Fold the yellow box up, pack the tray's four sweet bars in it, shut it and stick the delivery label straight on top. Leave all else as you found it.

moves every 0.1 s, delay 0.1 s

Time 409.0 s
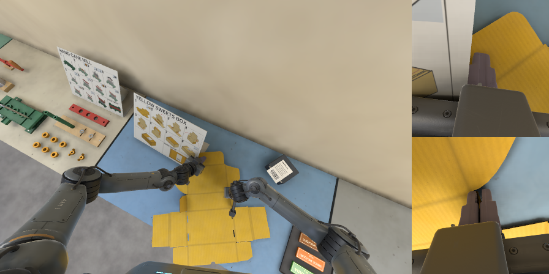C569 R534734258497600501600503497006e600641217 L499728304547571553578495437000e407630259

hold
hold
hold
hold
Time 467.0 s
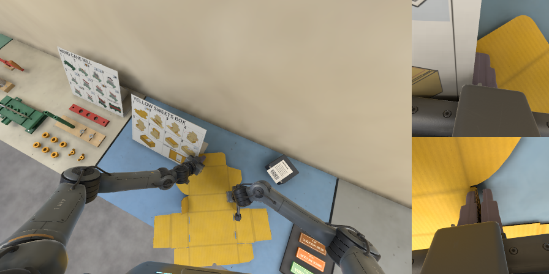C569 R537734255495600502600504508009e604638217 L498728305546571553578495438000e407630259

hold
hold
hold
hold
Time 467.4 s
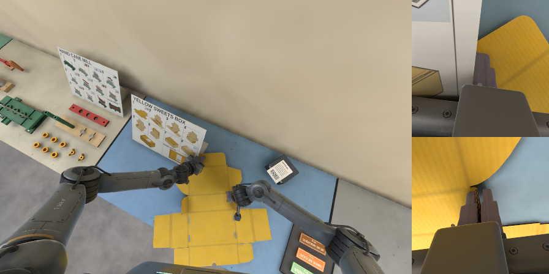C569 R537734255496600502600504508009e604638217 L498728305546571553578495438000e407630259

hold
hold
hold
hold
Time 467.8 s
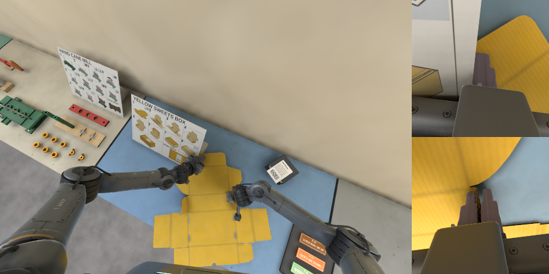C569 R537734255495600502600504508009e604638216 L498728306546571553578495438000e407630259

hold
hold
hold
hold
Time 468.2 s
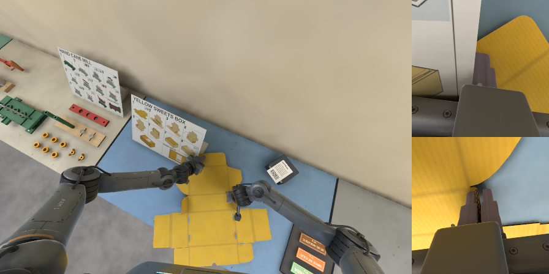C569 R537734255496600502600504508009e604638217 L498728305546571553578495438000e407630259

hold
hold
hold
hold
